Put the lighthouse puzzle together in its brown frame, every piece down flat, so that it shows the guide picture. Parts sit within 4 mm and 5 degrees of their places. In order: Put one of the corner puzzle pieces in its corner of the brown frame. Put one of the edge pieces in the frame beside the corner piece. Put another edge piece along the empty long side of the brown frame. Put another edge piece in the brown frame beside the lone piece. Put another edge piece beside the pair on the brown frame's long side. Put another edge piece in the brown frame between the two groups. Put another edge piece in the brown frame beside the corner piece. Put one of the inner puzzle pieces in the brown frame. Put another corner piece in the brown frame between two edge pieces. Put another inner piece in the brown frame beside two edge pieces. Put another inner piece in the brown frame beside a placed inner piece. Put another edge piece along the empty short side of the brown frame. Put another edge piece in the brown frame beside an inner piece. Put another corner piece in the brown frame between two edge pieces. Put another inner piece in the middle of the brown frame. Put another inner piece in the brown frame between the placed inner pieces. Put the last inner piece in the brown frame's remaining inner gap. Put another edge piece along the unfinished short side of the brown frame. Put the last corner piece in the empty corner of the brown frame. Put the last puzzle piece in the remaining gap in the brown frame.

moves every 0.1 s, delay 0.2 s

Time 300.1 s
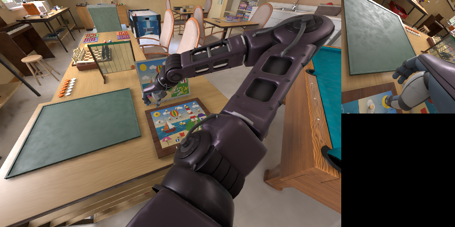C548 R479585339500600500410500544031t512517605i520562605m505561605r492534555l482533550e563522318 E440548

hold
hold
hold
hold
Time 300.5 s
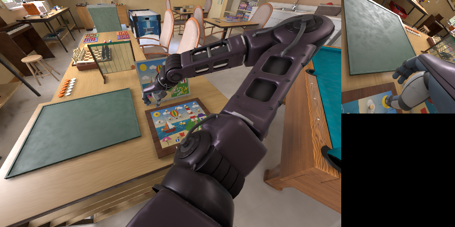C548 R479585339500600500410500544031t512517605i520562605m505561605r492534555l482533550e563522318 E440548

done
